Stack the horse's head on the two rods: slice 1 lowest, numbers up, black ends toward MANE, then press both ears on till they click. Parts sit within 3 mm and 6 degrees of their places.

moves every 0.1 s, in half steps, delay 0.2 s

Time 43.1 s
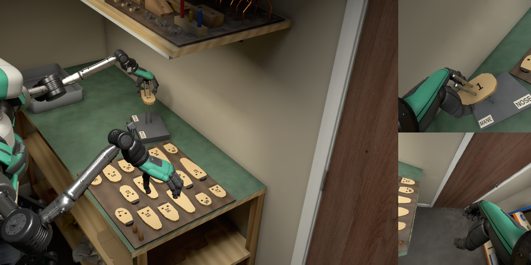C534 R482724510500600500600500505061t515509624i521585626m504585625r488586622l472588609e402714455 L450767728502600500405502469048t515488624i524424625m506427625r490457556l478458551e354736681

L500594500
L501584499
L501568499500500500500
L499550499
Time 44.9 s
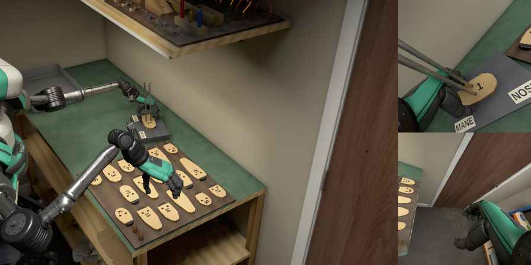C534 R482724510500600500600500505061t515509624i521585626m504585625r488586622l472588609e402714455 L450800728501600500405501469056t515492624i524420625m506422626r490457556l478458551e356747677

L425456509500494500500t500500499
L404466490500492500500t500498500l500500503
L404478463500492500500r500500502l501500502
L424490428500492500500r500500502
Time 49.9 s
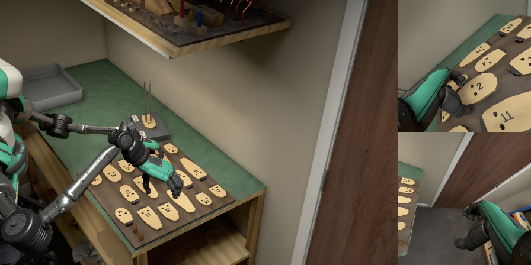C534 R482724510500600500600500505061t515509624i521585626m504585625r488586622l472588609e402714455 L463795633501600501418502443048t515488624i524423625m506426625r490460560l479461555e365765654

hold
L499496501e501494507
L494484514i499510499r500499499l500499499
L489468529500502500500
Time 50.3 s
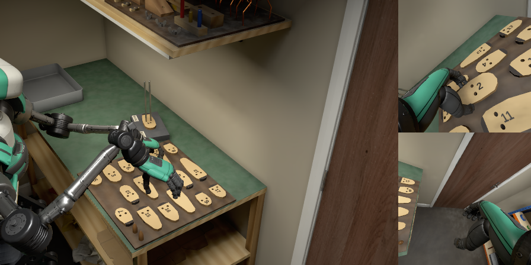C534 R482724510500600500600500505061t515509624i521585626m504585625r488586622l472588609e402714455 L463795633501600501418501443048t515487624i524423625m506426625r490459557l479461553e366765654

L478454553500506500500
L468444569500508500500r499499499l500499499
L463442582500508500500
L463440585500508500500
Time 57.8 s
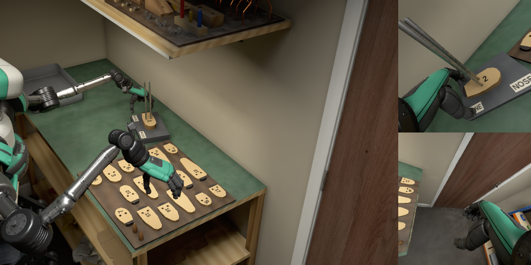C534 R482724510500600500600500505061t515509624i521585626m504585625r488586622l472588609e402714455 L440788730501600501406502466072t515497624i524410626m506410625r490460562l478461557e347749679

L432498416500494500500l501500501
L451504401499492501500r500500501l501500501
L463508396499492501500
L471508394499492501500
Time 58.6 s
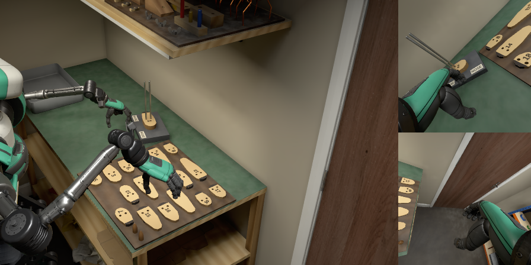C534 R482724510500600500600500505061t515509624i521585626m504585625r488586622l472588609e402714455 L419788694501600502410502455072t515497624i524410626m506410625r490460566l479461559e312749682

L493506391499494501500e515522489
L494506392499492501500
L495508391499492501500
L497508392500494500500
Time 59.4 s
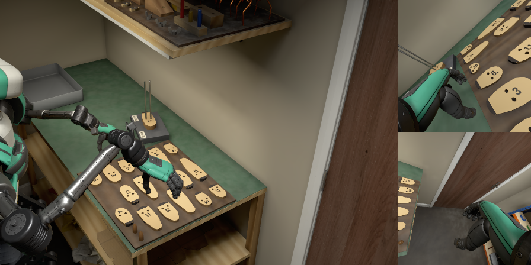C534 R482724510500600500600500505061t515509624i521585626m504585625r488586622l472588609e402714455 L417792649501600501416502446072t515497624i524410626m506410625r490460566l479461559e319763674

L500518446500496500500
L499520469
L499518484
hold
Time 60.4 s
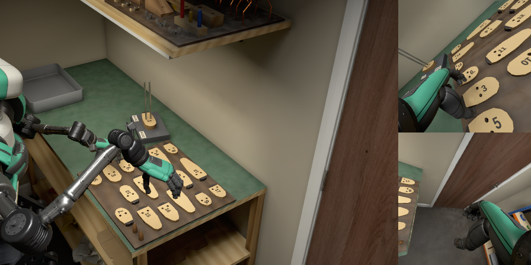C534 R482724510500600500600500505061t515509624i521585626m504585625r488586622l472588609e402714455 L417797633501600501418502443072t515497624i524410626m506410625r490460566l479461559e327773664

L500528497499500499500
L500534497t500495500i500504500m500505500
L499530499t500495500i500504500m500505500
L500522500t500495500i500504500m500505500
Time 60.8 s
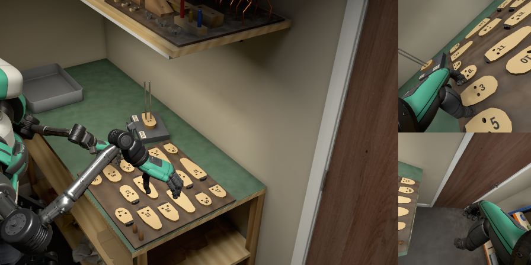C534 R482724510500600500600500505061t515509624i521585626m504585625r488586622l472588609e402714455 L417801632502600501418502443064t515493624i524413626m506414625r490460566l479461559e326773663

L500514500t500495500i500504500m500505500
Lt500496500i500505500m500505500
L500502500t500496500i500505500m500505500
Lt500496500i500505500m500505500
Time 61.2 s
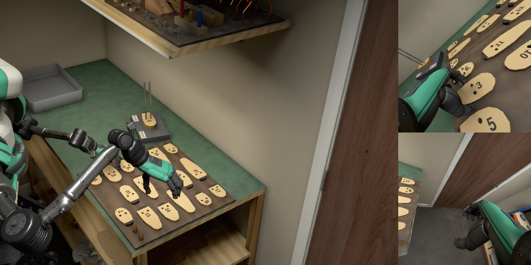C534 R482724510500600500600500505061t515509624i521585626m504585625r488586622l472588609e402714455 L417805632502600501418502443053t515487624i524418626m506420626r490460566l479461559e324774663

Lt500501500i500499500m500505500
Lt500496500i500502500m500502500
Lt500489499i499505499m500504498r500500498l500500498
Lt501482498i499509499m500507498r500500497
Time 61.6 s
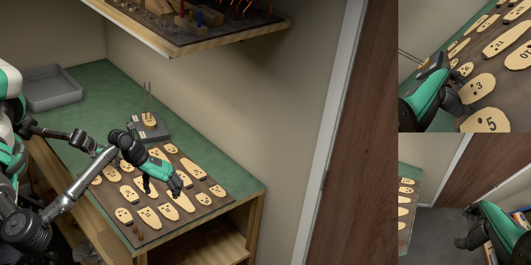C534 R482724510500600500600500505061t515509624i521585626m504585625r488586622l472588609e402714455 L417805632502600501418502443050t515487624i524420626m506424626r490460566l479461559e324774663

L500496500t501481497m500507498r500500497l501500497
L500480500t501480497i500509499m500508498r500500497e510496508
L500460500t501481497r500500497l501499498e515494508
L499450501m499509498r500500497l500500498e518494505
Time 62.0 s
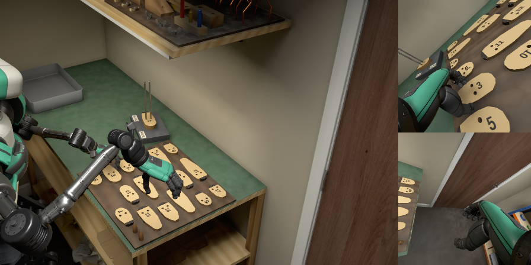C534 R482724510500600500600500505061t515509624i521585626m504585625r488586622l472588609e402714455 L417805632501600501418502443047t515485624i524422626m506425625r490460563l479461557e324774663

L500450500r500500497l500500498
L499470499
L500488500r500499497l500499498
hold
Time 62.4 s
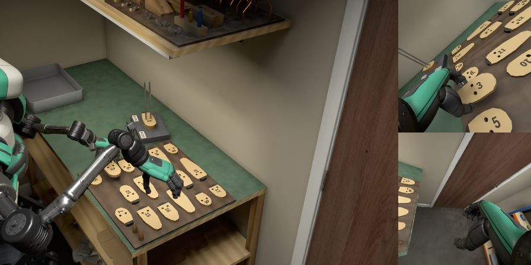C534 R482724510500600500600500505061t515509624i521585626m504585625r488586622l472588609e402714455 L417795632502600501418502443047t515485624i524422626m506425625r490460560l479460554e327773664

hold
L502484514r500499499l500499499
L506468530500502500500
L510452553500504500500
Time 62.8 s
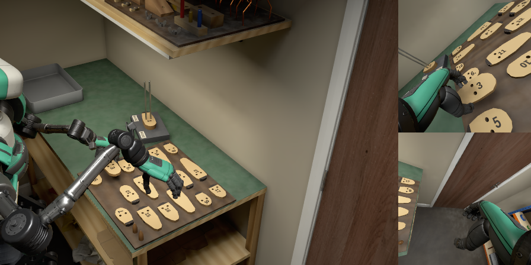C534 R482724510500600500600500505061t515509624i521585626m504585625r488586622l472588609e402714455 L417795632502600501418502443047t515485624i524422626m506425625r490459557l478459552e328773664

L512446573500506500500r499499499
L514444584500508500500
L516444589500508500500
L515444591500508500500
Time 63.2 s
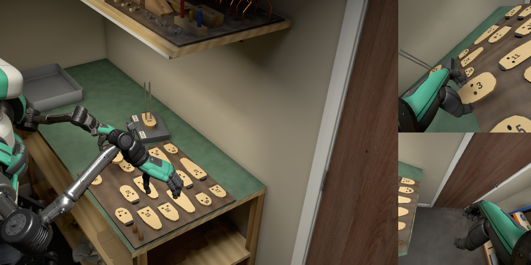C534 R482724510500600500600500505061t515509624i521585626m504585625r488586622l472588609e402714455 L419785645502600501416502446047t515485624i524422626m506425625r490458556l478458551e327768669

L515444591500508500500
L515444591500506500500
L517444590501506499500
L516444589501508499500
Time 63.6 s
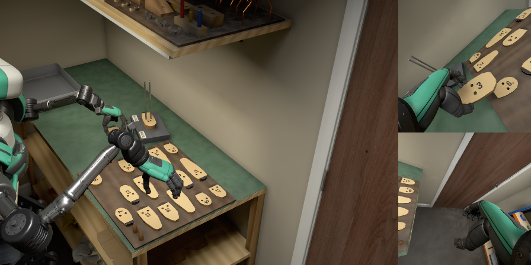C534 R482724510500600500600500505061t515509624i521585626m504585625r488586622l472588609e402714455 L422774663501600500413501451047t515485624i524422626m506425625r490458556l478458551e325760676

L516446589501508499500
L515444591500506500500
L515444591500506500500
L515444591501508499500
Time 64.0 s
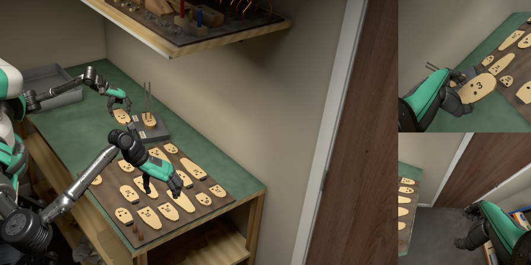C534 R482724510500600500600500505061t515509624i521585626m504585625r488586622l472588609e402714455 L425762682502600500410502456047t515485624i524422626m506425625r490458556l478458551e326754680

L516446589501508499500
L516446589500506500500
L516446589500506500500
L516448589501506499500
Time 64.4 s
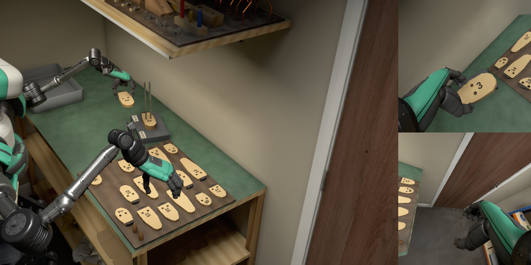C534 R482724510500600500600500505061t515509624i521585626m504585625r488586622l472588609e402714455 L428751701502600500408502461047t515485624i524422626m506425625r490458556l478458551e331747684

L514454581501506499500
L511464566503506500500
L509478549i498510499m500508498r500499499l500500499
L507492531
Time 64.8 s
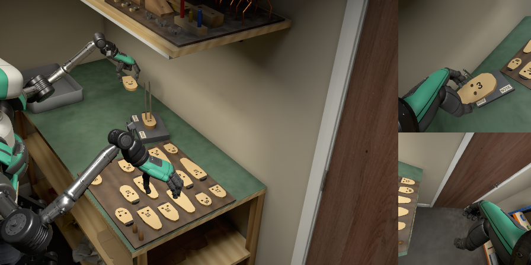C534 R482724510500600500600500505061t515509624i521585626m504585625r488586622l472588609e402714455 L431741719502600500406501465047t515485624i524422626m506425625r490458556l478458551e341739685

L503500519501500499500
L502502509
L500500503
hold
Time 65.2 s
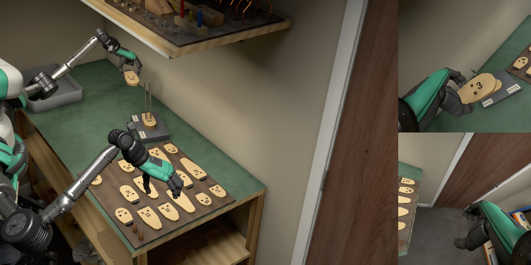C534 R482724510500600500600500505061t515509624i521585626m504585625r488586622l472588609e402714455 L432739725502600501406502467047t515485624i523422626m506425625r490457556l478458551e345735685

hold
hold
L517500501499502501500
L538502503
L555504504500502500500
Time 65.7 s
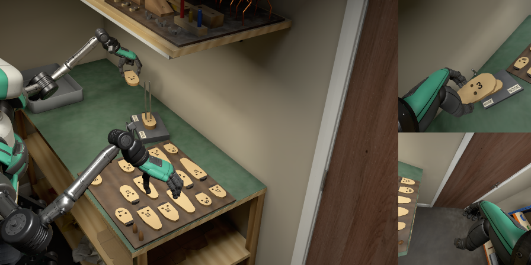C534 R482724510500600500600500505061t515509624i521585626m504585625r488586622l472588609e402714455 L432739726502600501406502466047t515485624i523422626m506425625r490457555l478458551e345735685

L562504503
L561502504500502500500
L552502504
L532506503501502499500
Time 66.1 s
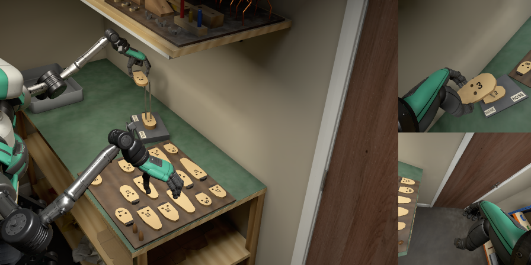C534 R482724510500600500600500505061t515509624i521585626m504585625r488586622l472588609e402714455 L444740727501600500405501468047t515485624i523422626m506425625r490457555l478458551e355732682

L514512501
L504516502
L500516500
L500510500
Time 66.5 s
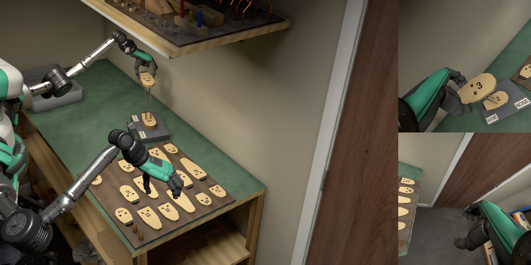C534 R482724510500600500600500505061t515509624i521585626m504585625r488586622l472588609e402714455 L450742727501600500405501469047t515485624i523422626m506425625r490457555l478458551e362728680

hold
hold
hold
hold
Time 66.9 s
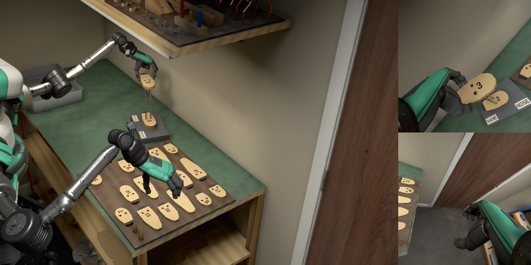C534 R482724510500600500600500505061t515509624i521585626m504585625r488586622l472588609e402714455 L450744727502600500405502469047t515485624i523422626m506425625r490457555l478458551e362730680

L500512500
L500532500
L500560500
L500582500
L500598500
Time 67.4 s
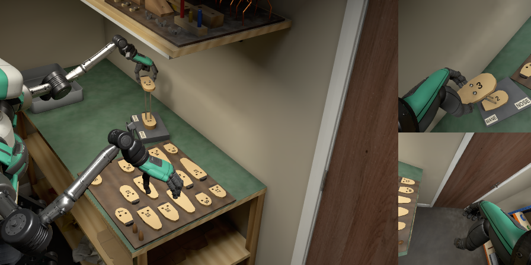C534 R482724510500600500600500505061t515509624i521585626m504585625r488586622l472588609e402714455 L450749727502600501405502469047t515485624i523422626m506425625r490457555l478458551e361731680

L499602501
L500604500
L500602500
L499596499
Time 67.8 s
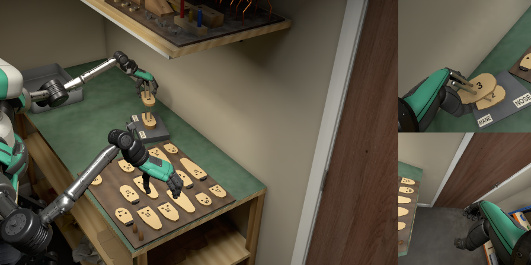C534 R482724510500600500600500505061t515509624i521585626m504585625r488586622l472588609e402714455 L450769728501600500405501469047t515485624i523422626m506425625r490457555l478458551e357740679

L499586499
L500568500
L501550499
L500530500500500500500
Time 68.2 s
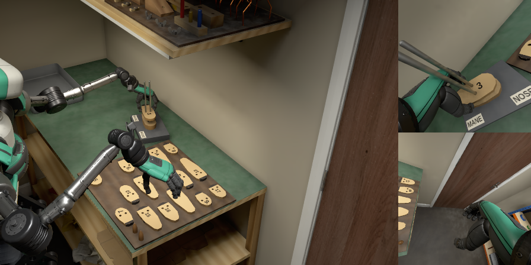C534 R482724510500600500600500505061t515509624i521585626m504585625r488586622l472588609e402714455 L449788727501600500405501469047t515485624i523422626m506425625r490457555l478458551e355747676

hold
hold
L499500499
hold
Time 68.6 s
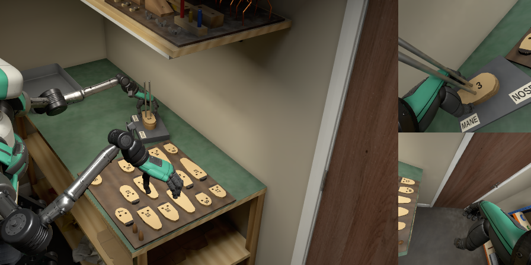C534 R482724510500600500600500505061t515509624i521585626m504585625r488586622l472588609e402714455 L450794727502600500405502469047t515485624i523422626m506425625r490457555l478458551e356749675

hold
L500502500t501491499i500505499m500504499
Lt500499500i500500501m500501500
Lt500501500i500499500m500499500
Lt500501500i500498500m500498500
Lt500502500i500498500m500498500
L500496500t500502500i500497500m500497500
L498478504t500507500i500493500m500490500r500501504l501501503
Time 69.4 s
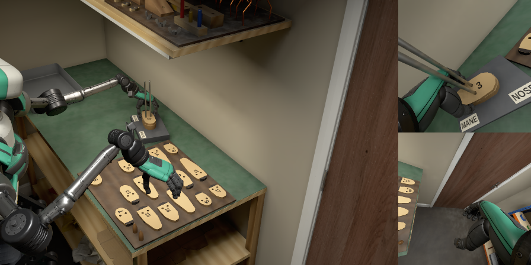C534 R482724510500600500600500505061t515509624i521585626m504585625r488586622l472588609e402714455 L450794727502600500405501469051t515487624i523420626m506423625r490457555l478458551e356749675

L497452511t500510500i500490499m500487500r500501503l500501503
L495424515500498500500t500507500r500502506l501502506
L495402515500496500500r500501504l500501503
L494390511500494500500
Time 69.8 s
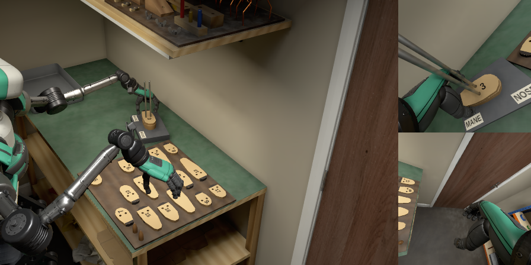C534 R482724510500600500600500505061t515509624i521585626m504585625r488586622l472588609e402714455 L449788729501600500405501469069t515496625i523411626m506412626r490458559l478459553e356748676

L495388507500494500500r500500502l500500502
L497386500500494500500r500500502
L500388492r500500502
L505390479500496500500r500500502l501500502
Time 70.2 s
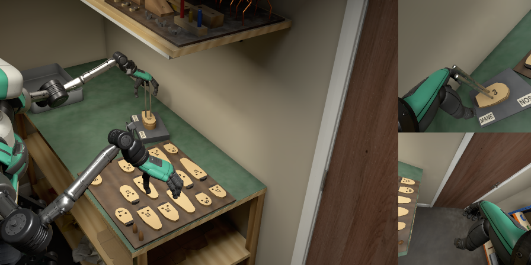C534 R482724510500600500600500505061t515509624i521585626m504585625r488586622l472588609e402714455 L448765731502600500406502465073t515497624i523409625m506409625r490459563l478461557e357741679

L509398462500494500500
L517416439499494501500
L525436418499496501500r500501501
L530464402500496500500
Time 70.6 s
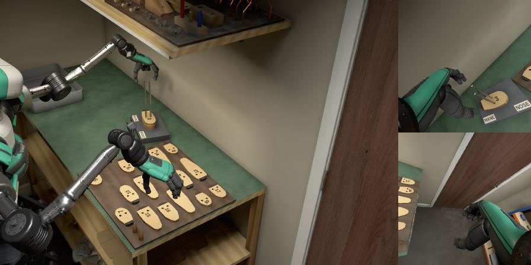C534 R482724510500600500600500505061t515509624i521585626m504585625r488586622l472588609e402714455 L450743725502600500408502461074t515497624i523409625m506409625r490459565l479461559e360733679

L532486395500496500500
L535508396499494501500e516520482
L536518397
L538530398500496500500
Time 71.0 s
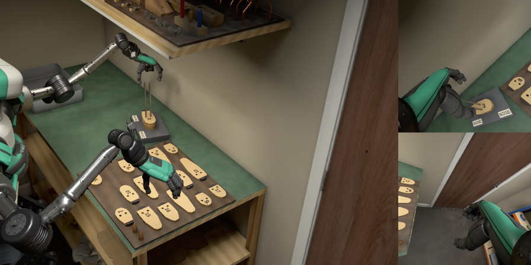C534 R482724510500600500600500505061t515509624i521585626m504585625r488586622l472588609e402714455 L456737705502600500409502459074t515497624i523409625m506409625r490460566l479461559e365734677

L538538398500496500500
L536544403500494500500
L537548407500494500500
L537552410
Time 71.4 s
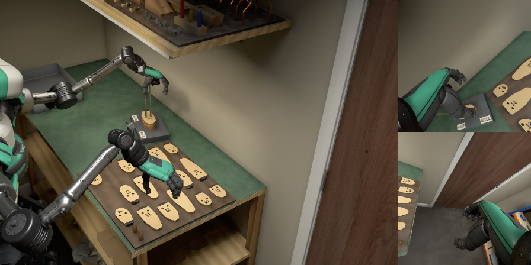C534 R482724510500600500600500505061t515509624i521585626m504585625r488586622l472588609e402714455 L464744684501600501411501455074t515497624i523409625m506409625r490460566l479461559e369739672

L538556411500496500500
L537560413497494500500
L537562413497494500500
L538564414500496500500
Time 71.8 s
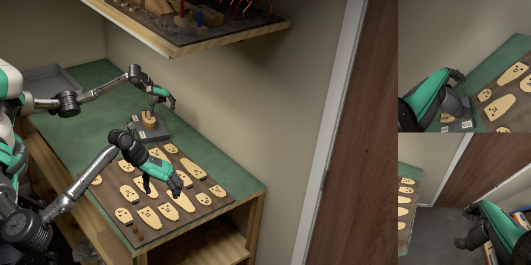C534 R482724510500600500600500505061t515509624i521585626m504585625r488586622l472588609e402714455 L473755665501600501412501452074t515497624i523409625m506409625r490460566l479461559e374744664

L538564417501496499500
L537566418500496500500
L537568418500494500500
L537568418500494500500
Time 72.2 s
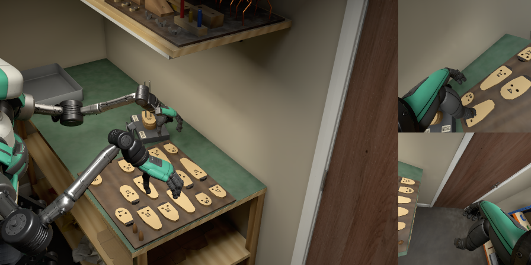C534 R482724510500600500600500505061t515509624i521585626m504585625r488586622l472588609e402714455 L481769648501600500414501449074t515497624i523409625m506409625r490460566l479461559e380749653

L535570420
L532570425500496497500
L530570432500494497500
L524560446
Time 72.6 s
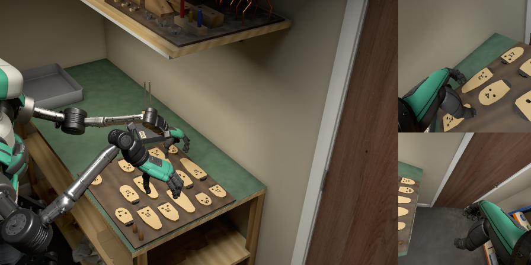C534 R482724510500600500600500505061t515509624i521585626m504585625r488586622l472588609e402714455 L489783631500600500416501446074t515497624i523409625m506409625r490460566l479461559e386750641

L517546463500498500500
L509532481500498500500
L505520490
L502510496
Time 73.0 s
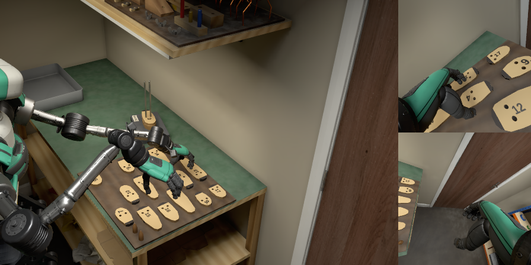C534 R482724510500600500600500505061t515509624i521585626m504585625r488586622l472588609e402714455 L494795621501600500418501443074t515497624i523409625m506409625r490460566l479461559e389749629

hold
hold
L499500501
hold
hold
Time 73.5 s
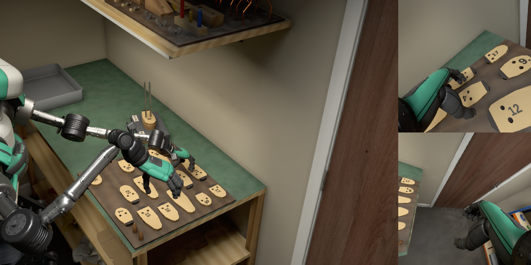C534 R482724510500600500600500505061t515509624i521585626m504585625r488586622l472588609e402714455 L494797620501600500418501443074t515497624i523409625m506409625r490460566l479461559e390749627

hold
L501516504t500495500i500506500m500505500e500496503
L502532509e501494504
L502536509i500506500m500505500e501494501
L501530504t500496500i500506500m500505500e501498499
